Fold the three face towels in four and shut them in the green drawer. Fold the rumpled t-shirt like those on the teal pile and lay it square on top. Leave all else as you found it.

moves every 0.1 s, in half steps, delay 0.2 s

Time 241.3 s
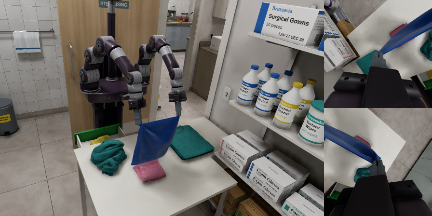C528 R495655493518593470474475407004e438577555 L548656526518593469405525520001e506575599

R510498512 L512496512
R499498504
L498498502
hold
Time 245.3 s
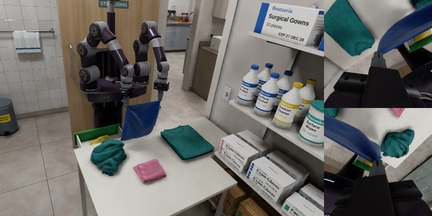C528 R465672558500600499477499403004e424565579 L518671590501600500403501523001e491563626

R515546472 L515546472
R524544460 L524544458
R530544449 L530542449
R530544449 L530542449
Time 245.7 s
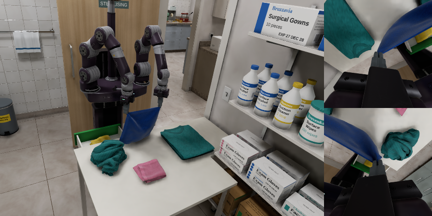C528 R468683554499600500477500403004e433571572 L520683586500600500403500523001e498569615

R527542452 L527542454
R527542456 L524542458
R524542460 L524542458
R524542458 L526542458
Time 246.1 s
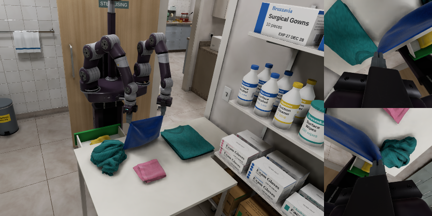C528 R474692544499600500477500403004e440577565 L526691576500600501403500523001e504575606

R527542456 L526542458
R527542456 L524542458
R525542456 L525542456
R524542458 L527540456
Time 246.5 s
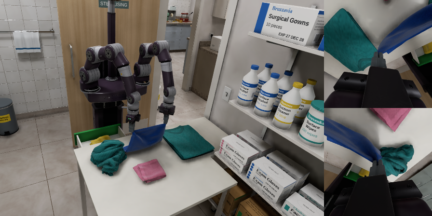C528 R480703534499600500477500403004e449590556 L533703566500600501403500523001e512587594

R525540456496500497500 L527540456496500497500
R527540454 L527540454494500497500
R527542456497500495500 L527540454494500497500
R527542456495500495500 L527540456494500497500
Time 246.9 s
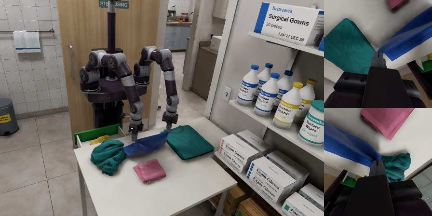C528 R486712524499600499477499403004e453601549 L539712556501600500403501523001e517598587

R527540456 L524540458
R521530465496500497500 L519530465496500497500
R513518476 L515518476
R504506489 L506508489
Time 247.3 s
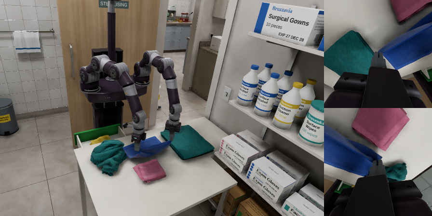C528 R492722514501600497477497403004e456612544 L544722547502600497403502523001e520609582

R500500498
hold
hold
Le512488488
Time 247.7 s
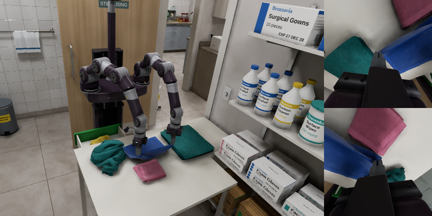C528 R493724512502600496477496403004e457614544 L546724544503600496403504523001e520611581

Le512488488
R496498499
hold
R496500501
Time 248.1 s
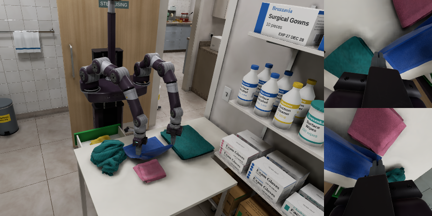C528 R493724512502600496477496403004e457614544 L546724544503600496403504523001e521610581

hold
hold
hold
hold
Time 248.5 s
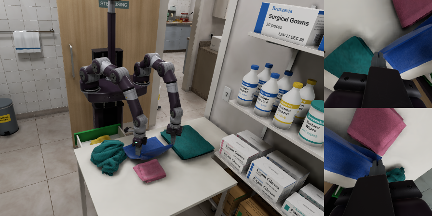C528 R493724512502600496477496403004e457614543 L546724544503600496403504523001e521610581

R504498499 L505498497498500500500
R511496496498500498500 L514498492496500499500
R517498495 L521498486496500499500
R522498494496500497500 L528498481496500497500
R523498494497500495500 L530498479494500497500
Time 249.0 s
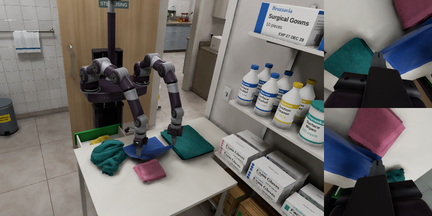C528 R495724511503600495477496403004e457614544 L548724543503600495403504523001e521611581

R522498494497498495500 L528498481494500497500
R517498495496498497500 L521498486
R511498496 L514496490496500497500
R504498499 L505498497
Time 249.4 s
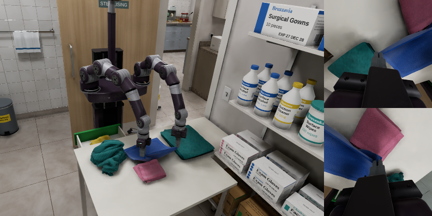C528 R501724509505600492477494403004e459617544 L555724538505600491403506523001e524615581

hold
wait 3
L498498500
L496498499
hold
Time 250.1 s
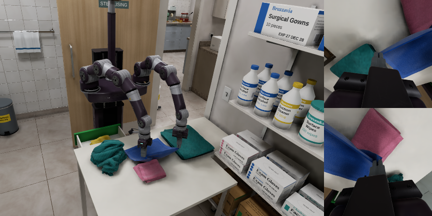C528 R502724509505600492477493403004e459617544 L556724537505599490403507523001e524615581

hold
hold
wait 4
R495496507 L492494511502500500500
R489492516502500500500 L484492521504500501500
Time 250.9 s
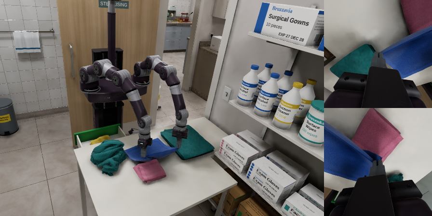C528 R502724509505600492477493403004e459617544 L556724537505599490403507523001e524615581

R483490523504502503500 L477490534506502503500
R480488529506502503500 L474488542506502503500
R480488531506500503500 L473488546507500503500
R480488531506500503500 L473488546507500503500
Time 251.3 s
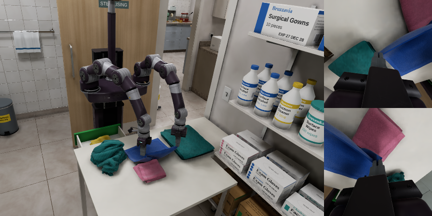C528 R499723513504600493476495403004e459614546 L552723542504600493403506523001e523610582

R478490528507500503500 L471490545507500505500
R478492530507500505500 L472492542507500505500
R478494530 L472494542
R478498532504498503500 L474496542504498503500
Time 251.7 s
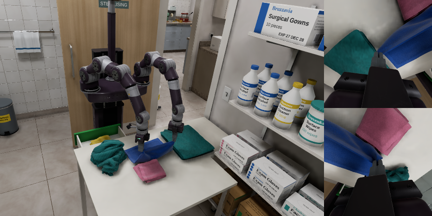C528 R496721518502600497476497403004e458610547 L547721551502600497403503524001e522606584

R478502532504496501500 L471502543504496503500
R476506532502496500500 L470506539502496500500
R474510532500496500500 L471510537502496500500
R474514532500494500500 L469514537502496500500
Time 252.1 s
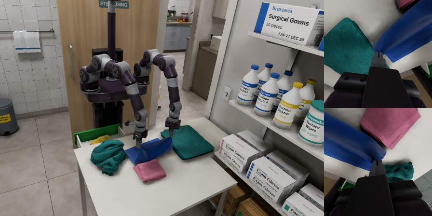C528 R491721526500600499478499402004e457607550 L541721561500600500402500522001e520602588

R474516532502494500500 L469516537500496500500
R471518533502496500500 L468516539500496500500
R471516533502496500500 L471516537500496500500
R474516532500494500500 L471516535500496500500
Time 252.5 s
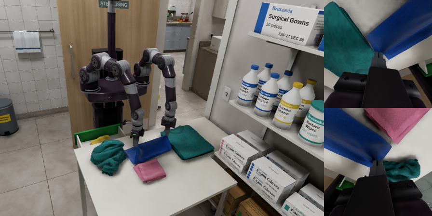C528 R485724533500600499481499402004e457606552 L535725569500600500402500519001e519602589

R479512525 L476512530500496500500
R485506517 L482506521
R492502511502498498500 L490502508500498500500
L495500503
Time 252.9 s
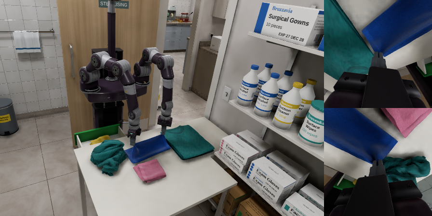C528 R481728538500600499484499401004e457607554 L529728576500600500401500516001e519603589

hold
R498498500
R498500502
R493504505500498500500 L495504505
